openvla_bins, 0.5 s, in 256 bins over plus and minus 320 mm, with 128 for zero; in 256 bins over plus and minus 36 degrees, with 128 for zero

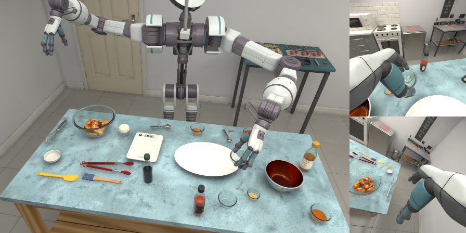R -676 -398 1491, -3 80 60, -32 56 -76, 119, tips 21 -14 152, 30 130 154, 6 130 155. L 283 180 1163, -52 67 54, 3 -61 79, 67, tips 21 -15 153, 30 -102 154, 6 -104 154. Base. Camera 1060, 3 -79 -61

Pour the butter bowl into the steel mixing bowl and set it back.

128 128 128 128 128 128 255 128 128 128 128 128 128 128 128 128 74 132 124 129 119 139 113 128 128 128 128 128 128 128 128 128 128 128 128
